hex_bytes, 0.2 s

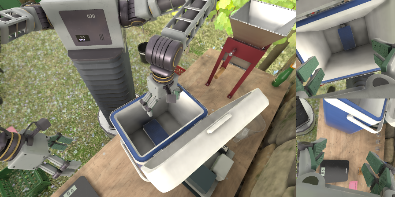R -264 477 116, 45 89 8, 57 -21 -79, 90. L 37 465 301, 1 100 -1, -83 1 -56, 112. Camera 840, -2 82 57, 100 3 0

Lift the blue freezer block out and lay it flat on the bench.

8008008008008008003177EC8038177F97F77D2000
